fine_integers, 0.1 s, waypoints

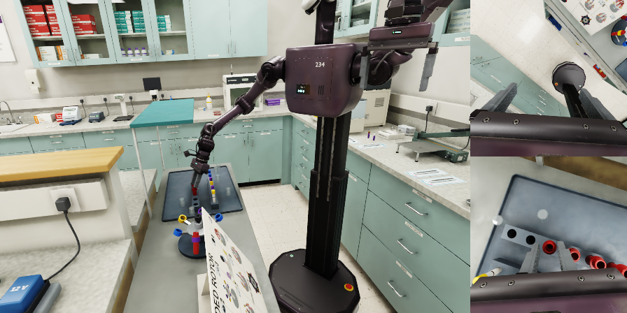R 432 -456 95, 41 -9 -91, -22 -98 0, 30. L 421 352 608, 0 0 -100, 0 -100 0, 110. Base. Camera 1098 518 684, -66 -66 -36, -70 72 -5
43244,-45597,9514,30076,-3346,6645,3043,42112,35246,60839,31413,-5,-29,11000,0,0,0

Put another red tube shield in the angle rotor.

43221,-45648,8354,30074,-3353,6638,3043,42101,35210,60854,31407,-4,-15,11000,-1,0,-1
